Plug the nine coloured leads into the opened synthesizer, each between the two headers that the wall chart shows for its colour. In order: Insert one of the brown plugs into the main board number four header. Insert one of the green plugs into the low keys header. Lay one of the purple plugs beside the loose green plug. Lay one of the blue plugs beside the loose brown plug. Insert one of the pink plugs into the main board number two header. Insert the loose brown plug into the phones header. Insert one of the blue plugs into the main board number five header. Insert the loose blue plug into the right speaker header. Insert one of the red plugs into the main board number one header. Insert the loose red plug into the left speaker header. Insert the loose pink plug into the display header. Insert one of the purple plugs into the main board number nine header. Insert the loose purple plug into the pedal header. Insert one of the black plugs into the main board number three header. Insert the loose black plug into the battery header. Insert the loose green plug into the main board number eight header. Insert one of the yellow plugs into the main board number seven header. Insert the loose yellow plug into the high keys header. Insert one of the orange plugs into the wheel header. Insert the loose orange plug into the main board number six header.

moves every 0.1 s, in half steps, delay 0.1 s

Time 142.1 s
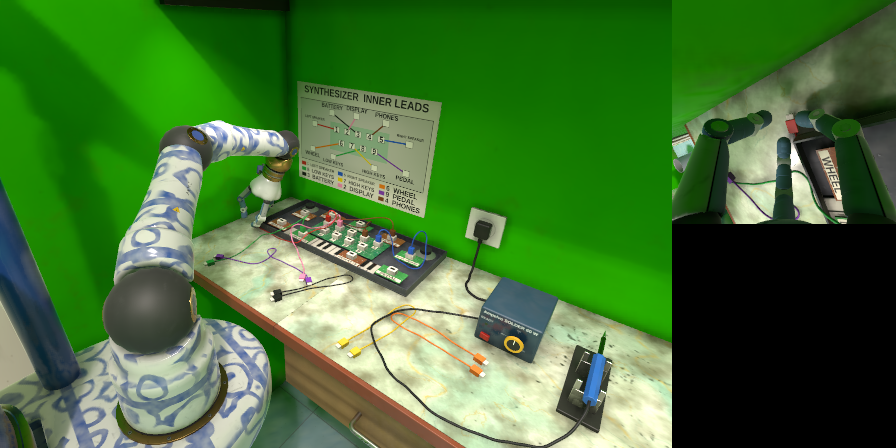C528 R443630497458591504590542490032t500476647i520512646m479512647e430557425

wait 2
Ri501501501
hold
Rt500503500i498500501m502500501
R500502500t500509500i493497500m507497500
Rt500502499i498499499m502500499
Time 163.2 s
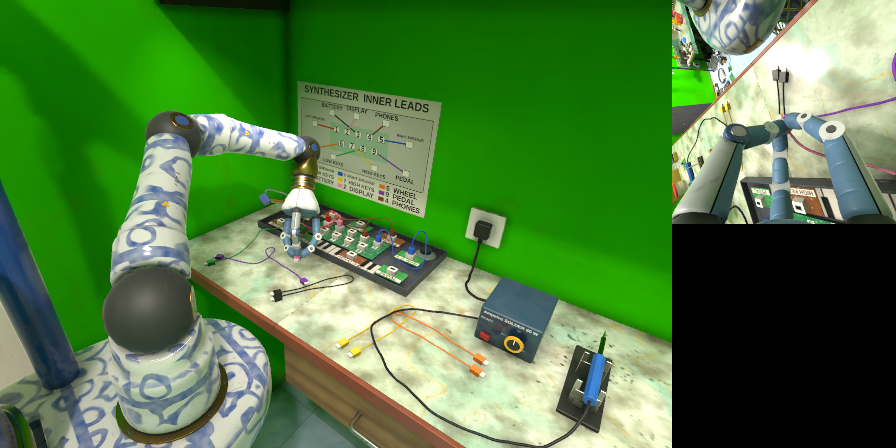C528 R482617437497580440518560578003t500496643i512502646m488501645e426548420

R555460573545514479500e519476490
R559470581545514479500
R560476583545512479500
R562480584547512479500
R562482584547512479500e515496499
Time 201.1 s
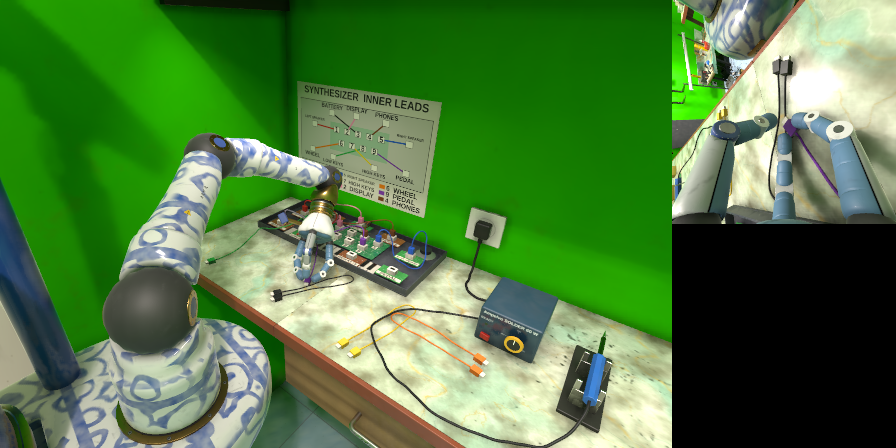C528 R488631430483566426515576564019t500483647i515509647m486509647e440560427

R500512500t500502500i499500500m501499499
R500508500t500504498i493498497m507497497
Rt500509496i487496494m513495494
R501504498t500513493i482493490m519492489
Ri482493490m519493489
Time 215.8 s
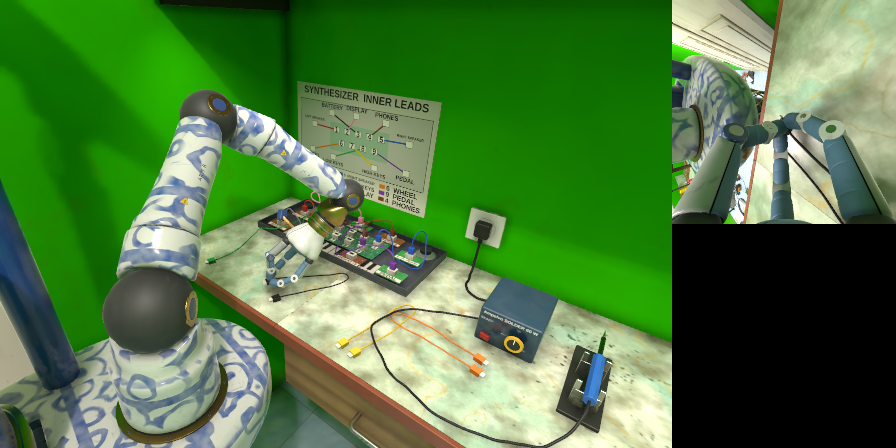C528 R468626422436572474564569532004t500495642i512501645m487502645e444537415

R536454563530492467500e466462465
R549474585533490465500e479482483
R558488595533490464500e486496497
R560492600532490463500e490504503
R563488597532490461500e492504503
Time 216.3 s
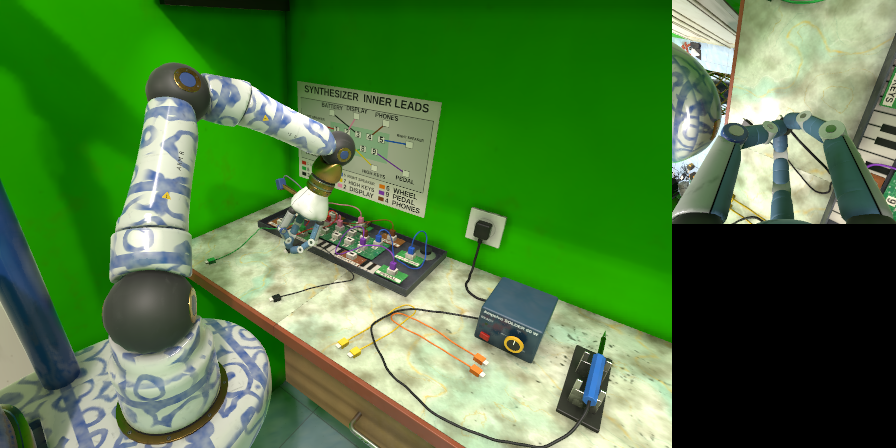C528 R479616441462592493577536553004t500495642i512501645m487502645e437528408

R568478591532490461500e493502502
R573468584532490461500e494500500
R577464583531490458500e496502500
R580466580529490458500e498506506
R580480576529490458500e500512511
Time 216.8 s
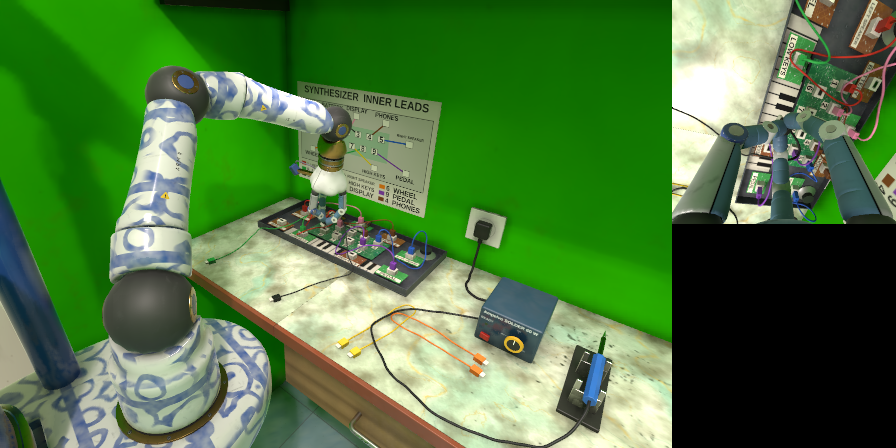C528 R499609465496598517576491565004t500495642i512501645m487502645e436529409

R575500572527490457500e499518515
R556528556525490458500e489516513
R534550535524492460500e481508505
R514560514519494467500
R504558500512496475500
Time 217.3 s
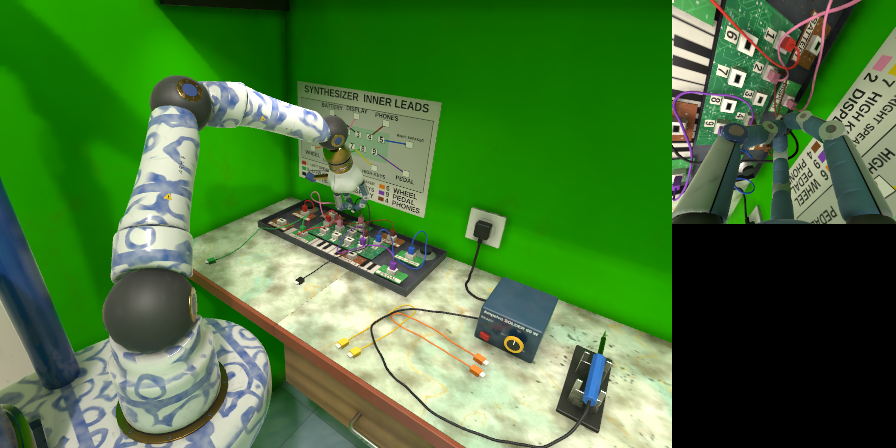C528 R516612483528587540558451565004t500495642i512501645m487502645e435533412

R498544493506498485500
R495528492503500493500
R493516491
R492510488
R491506486
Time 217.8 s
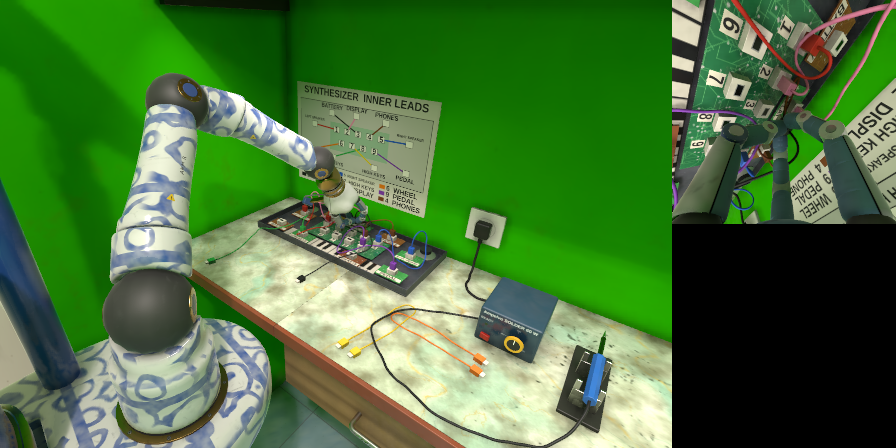C528 R516621482538580546550440562004t500495642i512501645m487502645e435532411

R489504485
hold
R497502497
hold
R500500500
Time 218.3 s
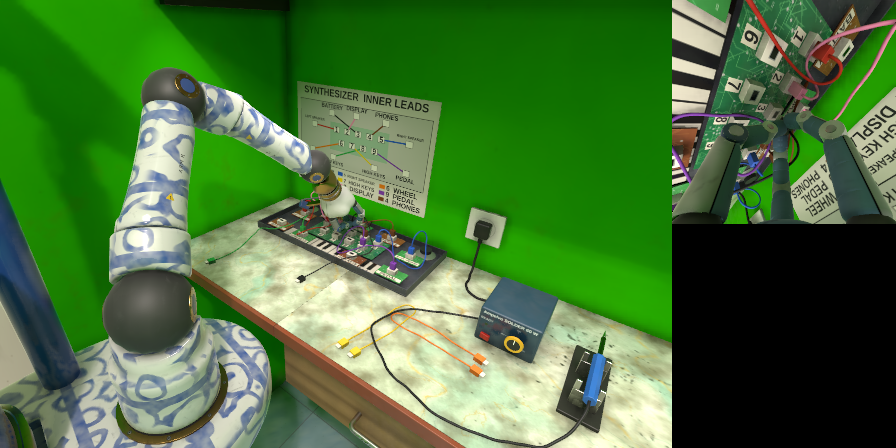C528 R514622480538580546550440562004t500495642i512501645m487502645e434530409

hold
hold
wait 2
R500504500503498499500
R501508498503498497500
R503508497
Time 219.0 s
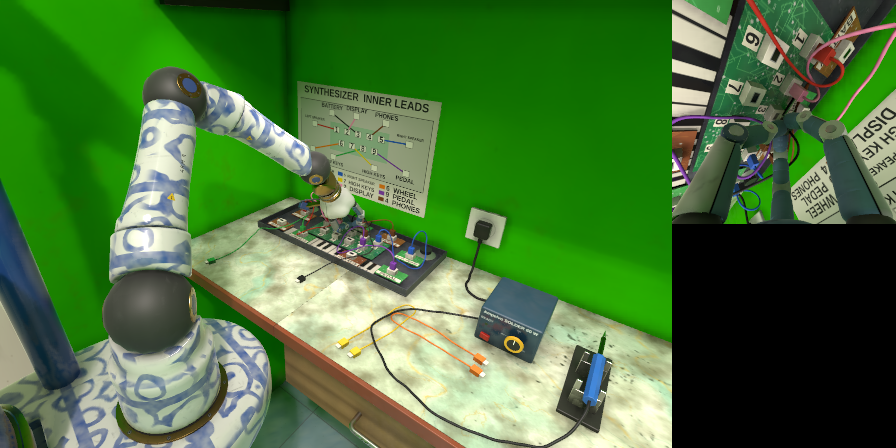C528 R514623480538579547549439562004t500495642i512501645m487502645e435529409

R504506500
R504508501t500505497
R500508500
R500510500
R502512501t500505498
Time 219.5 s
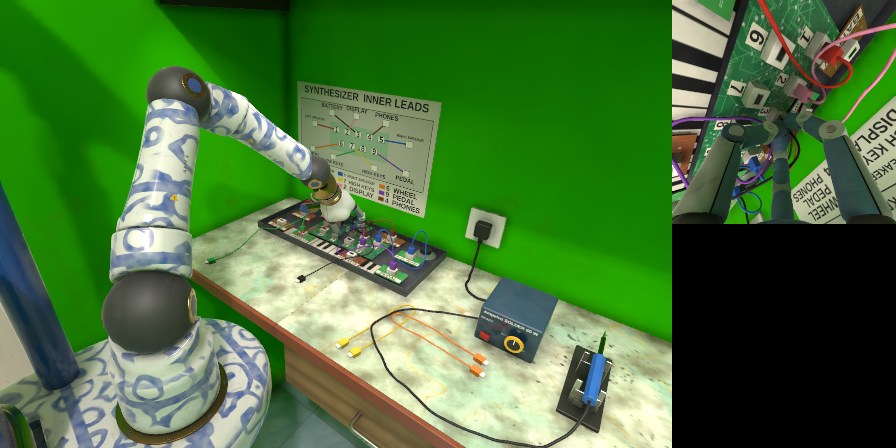C528 R515624479539579548549439562003t500496641i512501645m488502645e437529409

R502512501
hold
hold
Ri480493489
Rt500506496i478492486m522492487
R503514503t500508496i476491485m523491486
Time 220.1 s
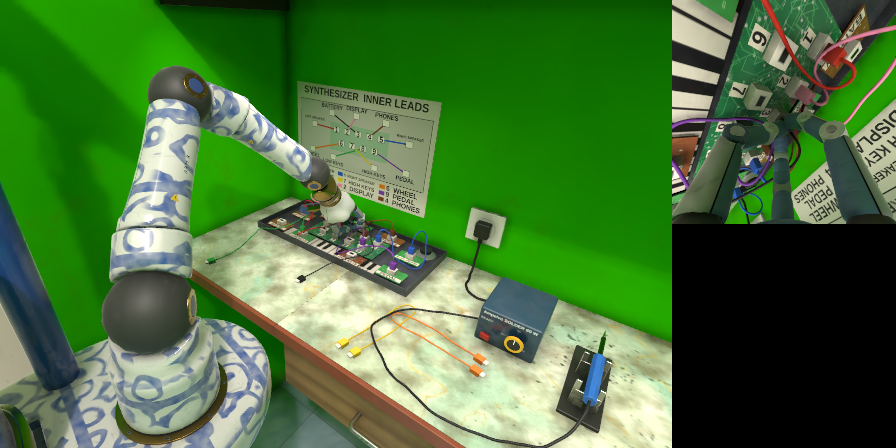C528 R515625479539579548549438562003t500497641i512502645m488503645e438529409

R503518503t500508495m524491485e503510508
Re502508507
R503510503
Ri475490484
hold
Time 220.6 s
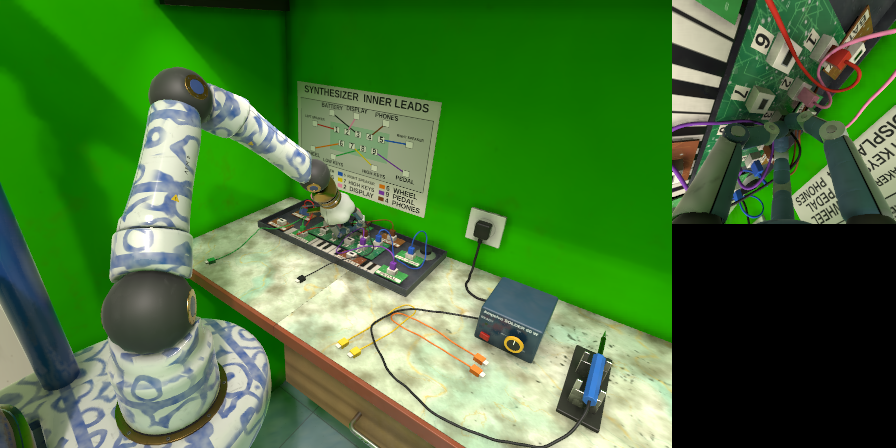C528 R515626479539579548549438562002t500497641i512502645m488503645e438529409

Rt500507496i476490485
R501504503t500503498i482493489m518493490
R500500500t500494503i493500497m507500497
Rt500484505i505507501m496506501
Rt500483505i506508501m494507501
Rt500486503i506508501m494508501
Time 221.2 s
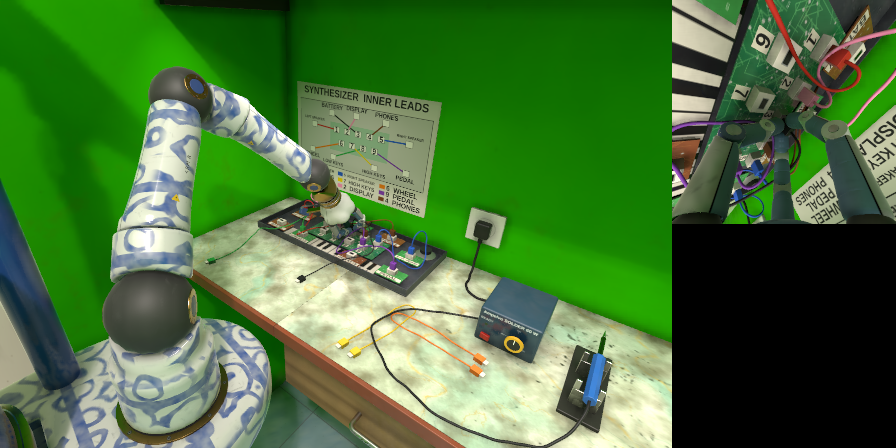C528 R514626479539579548549439562012t500488644i514505646m486505645e438529409

Rt500494501i503505501m496505501
R500498500t500499500i501501500m499502500
R498496499t500501500
R493490491i499499500m501499500
R483480483
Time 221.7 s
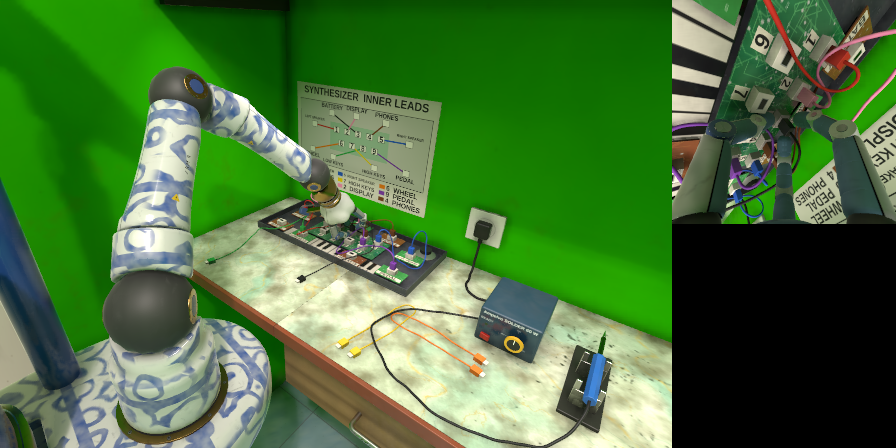C528 R514626479538579548549439562026t500479646i518510646m482511646e437529409

R471470487
R464464494
R473458498496500505500
R492448499492500510500
R500432496485500516500e470510506
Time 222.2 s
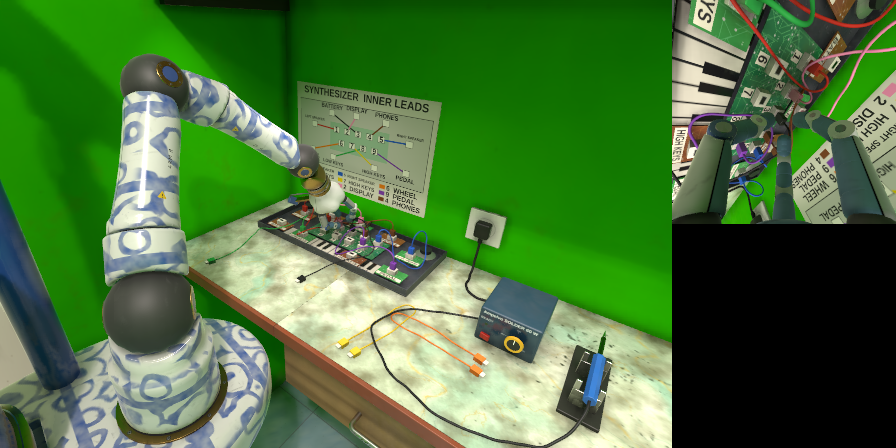C528 R507616477536581547550441563024t500480646i517510647m483510646e430524403

R498422489478502519500
R489440472471502525500
R487464456467504530500
R484486447464504531500
R482500442464502531500
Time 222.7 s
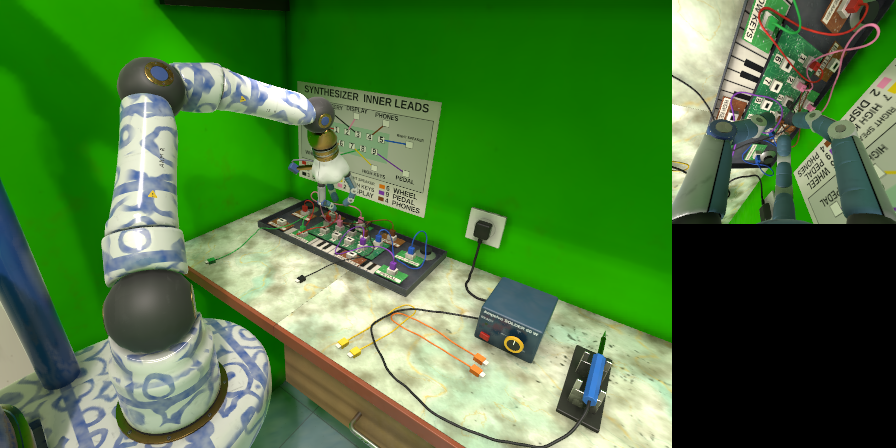C528 R504602469518595526562469572024t500480646i517510647m483510646e428526405

R478510440464502531500
R479516438464504533500t500502500i499499500m501499500e534522524
R479522438464502533500t500504499i494497498m505497498e534528528
R479524438464502533500t500501500i499499500m501499500
R478526440464502531500t500505498i493496497m506496497
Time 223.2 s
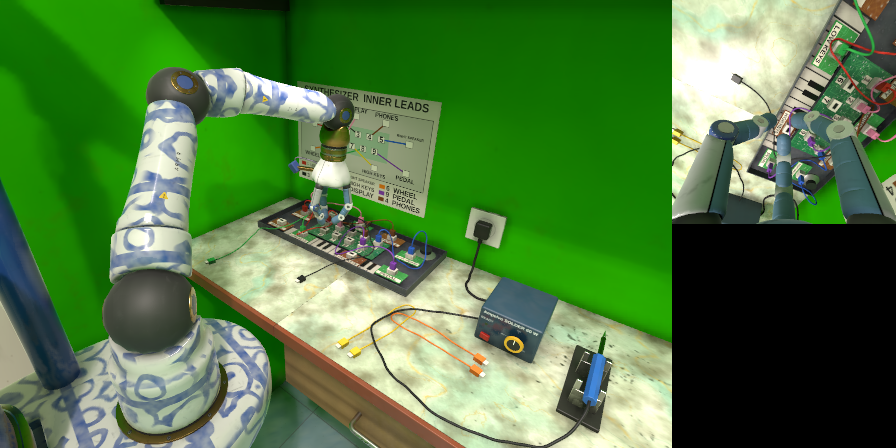C528 R498605452491599494567511574019t500482646i514508646m485509646e436529409

R479530443464504531500t500499501i502501501m499501501
R483536450464504531500
R485542460467502530500
R490548475474502524500
R496546488480502518500
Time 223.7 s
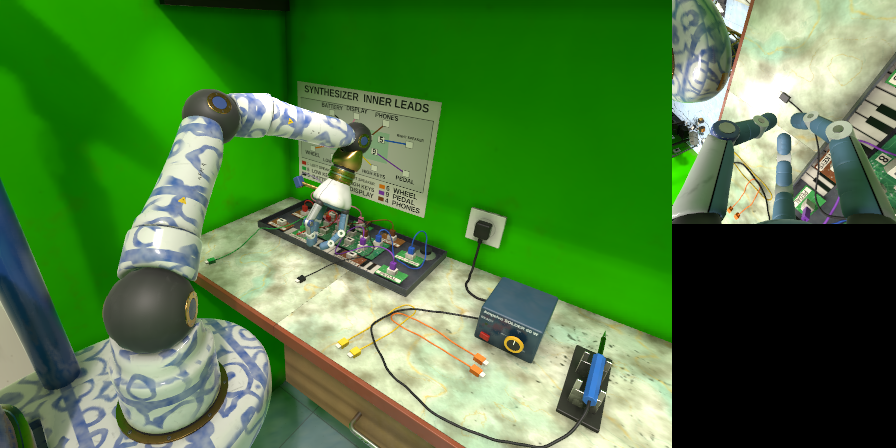C528 R492614438465587465560549563020t500482647i515509647m485509646e446538416

R500536496486502514500e527548523
R501524498490500509500
R500512500
hold
hold
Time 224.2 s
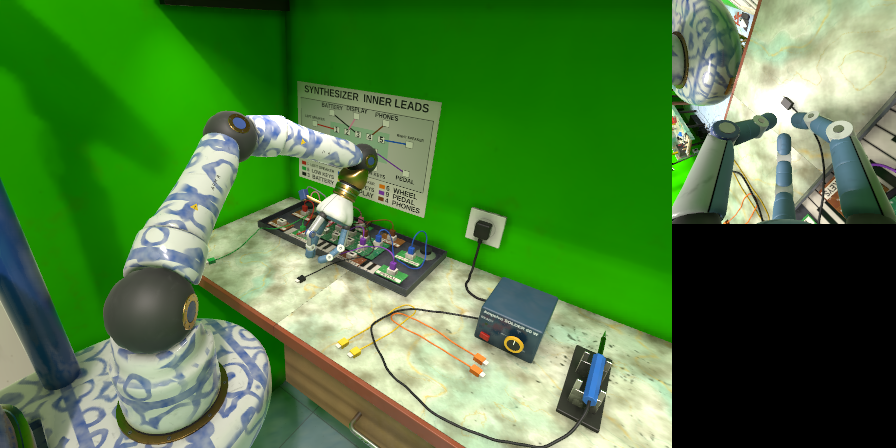C528 R492621437458580457556560557020t500482647i516509647m485509646e452548421

hold
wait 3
R488510491493500506500
R476522484489500513500
R471532480485500516500e510520508
R473534481483500515500e518518505
